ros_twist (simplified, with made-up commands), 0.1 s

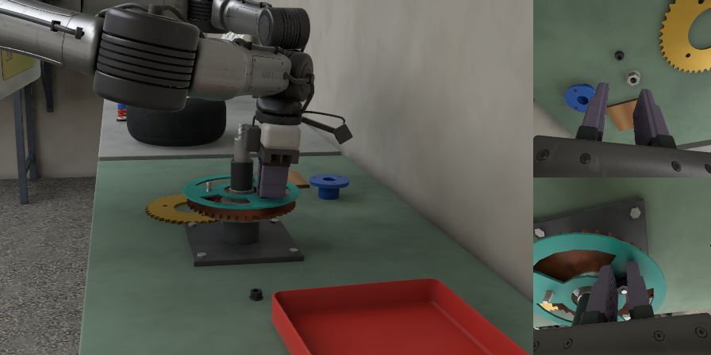R 502 -180 109, -7 -1 -100, 13 -99 0, 14. L 534 45 161, 0 0 -100, -92 38 0, 30. Base. Camera 419 -1238 418, 7 96 -27, 100 -6 3

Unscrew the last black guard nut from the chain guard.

right_twist: {linear: {x: 0.000, y: 0.004, z: 0.000}, angular: {x: 0.00, y: 0.00, z: 0.02}}
right_gripper: {position: 0.029}
left_twist: {linear: {x: 0.000, y: 0.000, z: 0.000}, angular: {x: 0.00, y: 0.00, z: 0.00}}
left_gripper: {position: 0.030}
cmd_vel: {linear: {x: 0.000, y: 0.000}, angular: {z: 0.00}}
